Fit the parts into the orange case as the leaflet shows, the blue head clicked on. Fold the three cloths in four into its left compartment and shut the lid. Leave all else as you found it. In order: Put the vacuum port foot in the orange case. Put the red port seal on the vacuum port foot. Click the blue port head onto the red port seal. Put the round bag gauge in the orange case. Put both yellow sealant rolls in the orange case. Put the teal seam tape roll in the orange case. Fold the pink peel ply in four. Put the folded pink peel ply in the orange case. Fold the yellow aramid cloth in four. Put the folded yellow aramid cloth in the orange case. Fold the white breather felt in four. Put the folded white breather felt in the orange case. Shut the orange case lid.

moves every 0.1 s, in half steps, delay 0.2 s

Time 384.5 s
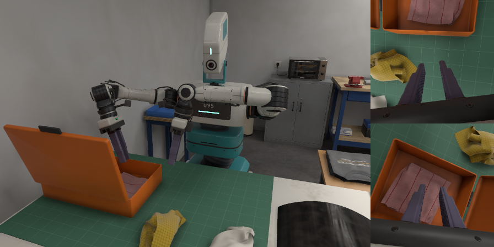C520 R444621479530594481490483402030e408573565 L489621475477596485510518598031e579560476

B500500543
L497500501 B500500529
R497500501 B500500513
R497500503 L496500501
hold
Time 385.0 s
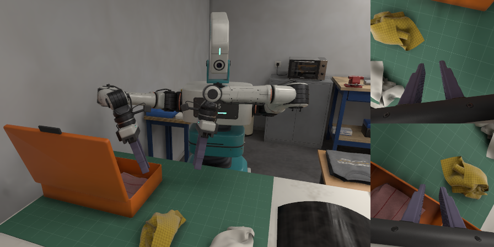C520 R465621463533594487509483402030e413573540 L510621467480596481491517598031e598560485

hold
hold
R497496509502502494500 L501500498503498499500
R489492519505506487503 L497500497504496499500
R484490528507510479500 L494502498507496498500
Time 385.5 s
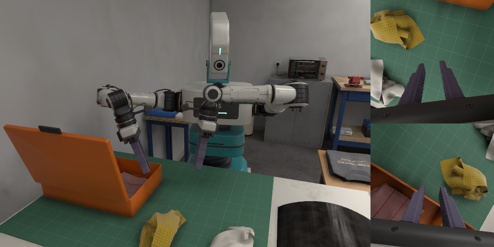C520 R465621463533594487509483402030e413573540 L509621467480596481491517598031e597560485

R485486535509512475500 L495504496509494499503
R487486538509512474500 L494506494511492500500
R489486537509512474504 L493506491511492500500
R492486535509512474500 L493508491511492498500
R496486535509512474500 L491508490510492497505
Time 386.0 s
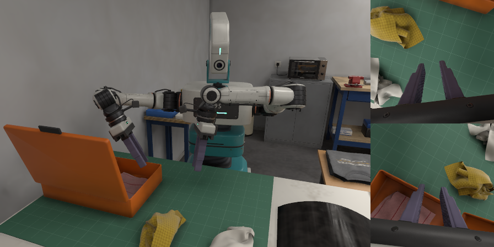C520 R461618471549586489498488401033e408577549 L508622466482598487486510598031e595561485

R504486531507512473500 L491508488509494499500
R509484529507510473500 L491510488509494499500
R514486526503510473500 L490512486507492498500
R519486524497510473504 L488512485503490497500
R519486524493510472500 L486514485501490496500
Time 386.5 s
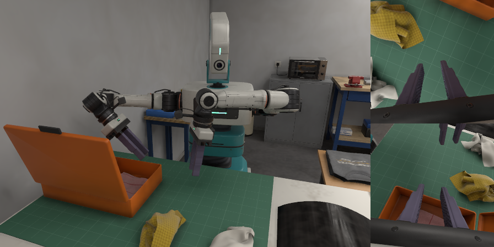C520 R461614480568572488484498401035e403582560 L506624463485599496479501598036e589564484

R519484524491510471505 L484520484499490496503
R519486524493510472500 L483524481499490496500
R520486526493510472500 L481526483501490496500
R522486527491510471500 L479530480501490496500
R522486527491510471500 L478532479501490496500
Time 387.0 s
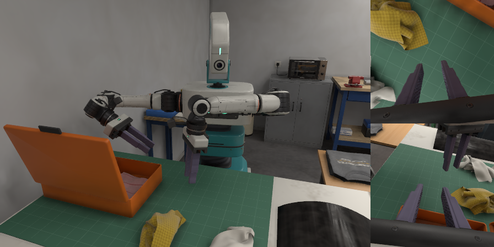C520 R467610487582552477474498403040e401587576 L502629458489599497470500595039e581567485

R525486526493508472500 L476534479499490496500
R527486526492508474504 L476536479499490497500
R527486526490510473500 L474540476501490498500
R527486526492510474500 L474540476501490496500
R522490521495508479500 L478532484499492496500
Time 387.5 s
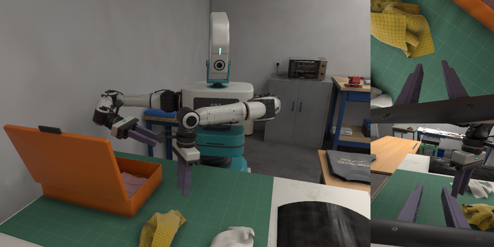C520 R473606494590526465465498407040e402590592 L496638453493600498461500592039e568573487

R516494514495504483500 L483522488
L493510491
hold
R500500500
hold
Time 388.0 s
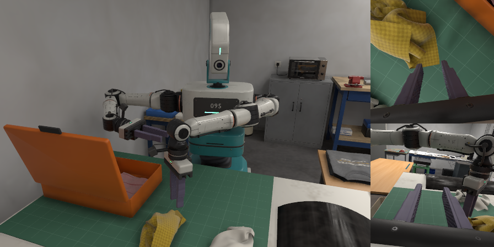C520 R479604499591509459459500409044e404590600 L491645449496600498456500590039e557579492

L500500500500498500500
hold
L498512499499500502500
L494530498497500508500
L494544498494500511496
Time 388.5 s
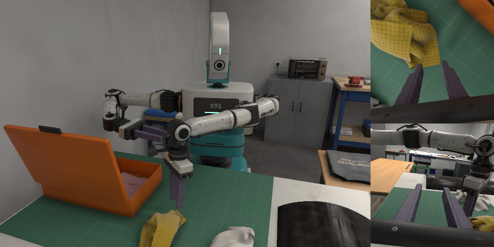C520 R479604499591509459459500409044e404590600 L491645449495600498455500589039e557579491

L496548499494500511500
L496538501497498508500
L497518501
L500504500499500502500
hold
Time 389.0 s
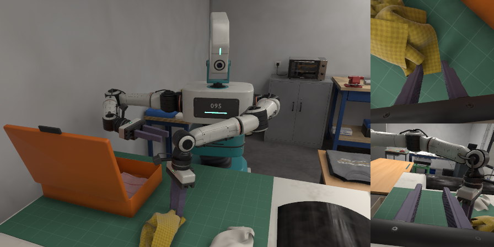C520 R479604499591509459459500409044e404590600 L490655448488599494455500589039e564583487

hold
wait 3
L500500500500500500496
L498502499
L498506499
L500508500
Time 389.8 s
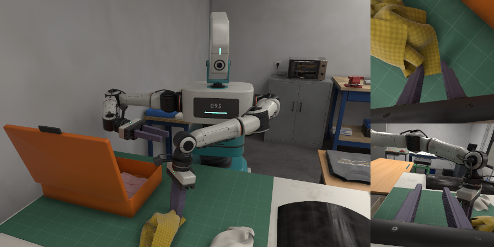C520 R479604499591509459459500409044e404590600 L490656448487599494455500589035e565583487

L500508500
hold
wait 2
L499510502500500500495
hold
L499508502502500501496
